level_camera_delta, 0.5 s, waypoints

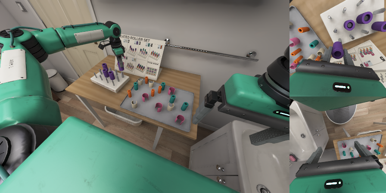R 179 211 82, -1 100 1, -92 -1 38, 110. L -175 388 621, 1 100 0, -46 1 89, 37. Camera 558, 0 77 63, 100 0 0

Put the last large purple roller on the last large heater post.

R500500500499500499500 L494508507501500500495
